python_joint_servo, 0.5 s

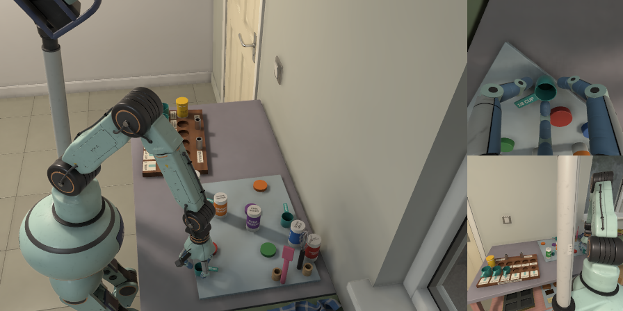R joints 33 30 122 7 24 -139, 337 -226 43, 0 0 -100, -18 98 0, 45, tips 0 -31 147, 26 15 146, -26 15 147. Torso joints 308. Base. Camera 223 -1117 1344, 17 72 -67, 98 -19 4
arm.servo_j([0.572, 0.517, 2.130, 0.117, 0.418, -2.432])
arm.gripper.move(0.045)
arm.move_thumb(0.000, -0.031, 0.147)
arm.move_index(0.026, 0.015, 0.146)
arm.move_middle(-0.026, 0.015, 0.147)
torso.move(0.308)
base.move(0.000, 0.000, 0.000)

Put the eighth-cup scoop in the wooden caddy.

arm.servo_j([0.571, 0.524, 2.131, 0.120, 0.408, -2.434])
arm.gripper.move(0.038)
arm.move_thumb(0.000, -0.026, 0.147)
arm.move_index(0.023, 0.013, 0.146)
arm.move_middle(-0.022, 0.013, 0.146)
